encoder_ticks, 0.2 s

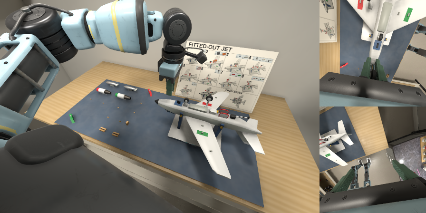R joints 150 57 -86 105 -63 114 -125, 421 -304 363, 0 0 -100, 0 -100 0, 110. L joints 135 36 -98 95 104 -91 -24, 528 177 202, 0 0 -100, -99 -12 0, 13. Torso joints 389. Base. Head 29 46. Camera 191 38 493, 61 33 -72, 48 -88 0
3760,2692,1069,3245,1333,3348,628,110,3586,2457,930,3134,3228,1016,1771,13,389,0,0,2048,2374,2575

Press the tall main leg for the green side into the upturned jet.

3765,2691,1072,3242,1335,3351,628,110,3616,2372,935,3119,3266,1018,1839,0,387,0,0,2048,2373,2573
